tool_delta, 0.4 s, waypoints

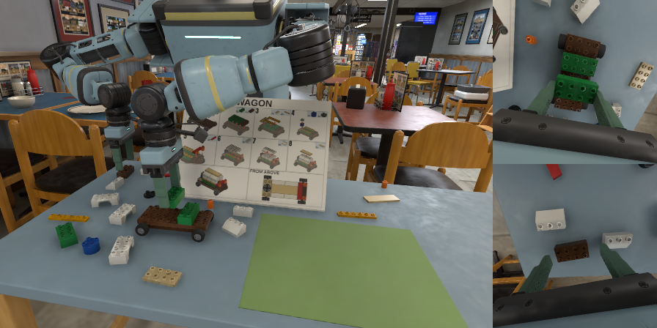R -381 350 874, 1 100 0, 0 0 -100, 82. L -164 314 586, 8 100 -2, -14 -1 -99, 63. Base. Camera 401, 1 37 93, 100 -2 0

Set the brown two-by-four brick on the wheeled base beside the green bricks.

R498498506 L500500504500500500488 B499500500
